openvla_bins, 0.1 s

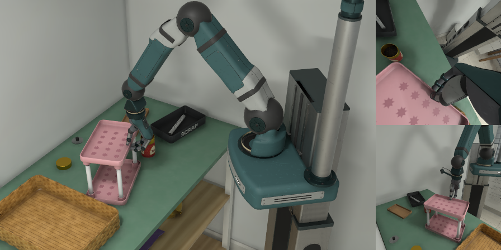R -198 68 1850, -56 62 55, 81 56 18, 3, tips 16 36 124, 22 54 126, 4 55 125. Base. Camera 1289, 0 -83 -56

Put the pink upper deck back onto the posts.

128 130 129 128 128 128 0 128 128 128 128 128 128 128 128 128 128 128 128
